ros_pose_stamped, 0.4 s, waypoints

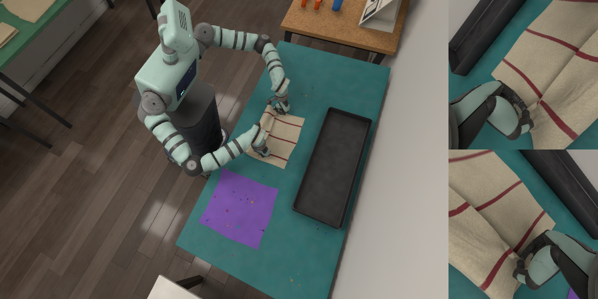R 566 -124 7, -43 0 -90, 90 0 -43, 0, tips 15 31 91, 16 42 91, 6 38 53. L 563 134 7, -43 0 -90, -90 0 43, 0, tips 15 -32 91, 16 -42 91, 6 -38 53. Base. Camera 733 -574 1117, -27 33 -91, 89 45 -10
right_pose: {position: {x: 0.5664, y: -0.1236, z: 0.0072}, orientation: {x: -0.690, y: -0.690, z: 0.155, w: 0.153}}
right_gripper: {position: 0.0000}
right_thumb: {thumb_x: 0.0147, thumb_y: 0.0311, thumb_z: 0.0907}
right_index: {index_x: 0.0162, index_y: 0.0420, index_z: 0.0909}
right_middle: {middle_x: 0.0056, middle_y: 0.0378, middle_z: 0.0526}
left_pose: {position: {x: 0.5633, y: 0.1338, z: 0.0067}, orientation: {x: 0.690, y: -0.690, z: -0.155, w: 0.154}}
left_gripper: {position: 0.0000}
left_thumb: {thumb_x: 0.0150, thumb_y: -0.0315, thumb_z: 0.0906}
left_index: {index_x: 0.0161, index_y: -0.0423, index_z: 0.0911}
left_middle: {middle_x: 0.0058, middle_y: -0.0380, middle_z: 0.0530}
base: {forward: 0.0000, left: 0.0000, turn_left: 0.000}

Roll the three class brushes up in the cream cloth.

right_pose: {position: {x: 0.5662, y: -0.1239, z: 0.0071}, orientation: {x: -0.691, y: -0.690, z: 0.153, w: 0.152}}
right_thumb: {thumb_x: 0.0160, thumb_y: 0.0430, thumb_z: 0.0839}
right_index: {index_x: 0.0185, index_y: 0.0317, index_z: 0.0842}
right_middle: {middle_x: 0.0056, middle_y: 0.0378, middle_z: 0.0525}
left_pose: {position: {x: 0.5628, y: 0.1337, z: 0.0061}, orientation: {x: 0.691, y: -0.690, z: -0.153, w: 0.152}}
left_thumb: {thumb_x: 0.0161, thumb_y: -0.0432, thumb_z: 0.0842}
left_index: {index_x: 0.0184, index_y: -0.0321, index_z: 0.0847}
left_middle: {middle_x: 0.0058, middle_y: -0.0375, middle_z: 0.0533}
base: {forward: 0.0001, left: 0.0000, turn_left: 0.000}
